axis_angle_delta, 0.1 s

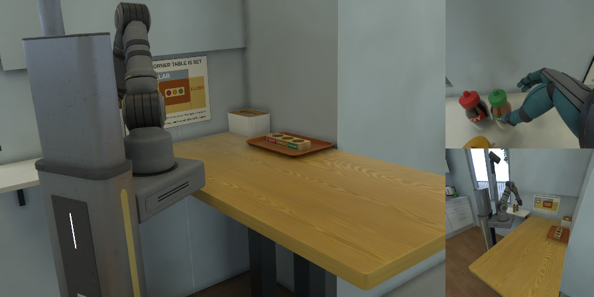R 206 458 105, -54 54 -64, 71 71 0, 60, tips 13 3 105, 18 76 106, 3 76 105. Base. Camera -800 -792 414, 81 52 -26, 53 -85 -6

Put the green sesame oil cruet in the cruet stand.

position: -1.5 1.4 -2.7; rotation: 0.06 0.95 -0.29 0.2; gripper: 6.0; thumb: 0.0 0.0 0.0; index: 0.0 0.0 0.0; middle: 0.0 0.0 0.0
base: 0.0 0.0 0.0
